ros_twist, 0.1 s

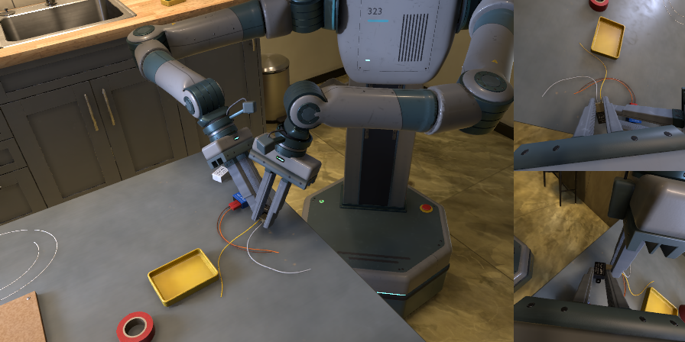R 604 -279 39, 40 50 -76, 91 -29 29, 27. L 647 -267 45, 17 -32 -93, -40 -88 23, 19. Camera 1310 -102 679, -77 -20 -60, -19 98 -8

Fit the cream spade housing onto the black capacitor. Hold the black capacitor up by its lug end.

right_twist: {linear: {x: 0.000, y: 0.000, z: 0.000}, angular: {x: 0.00, y: 0.00, z: 0.00}}
right_gripper: {position: 0.000}
left_twist: {linear: {x: -0.002, y: 0.000, z: 0.007}, angular: {x: 0.01, y: 0.01, z: 0.15}}
left_gripper: {position: 0.000}
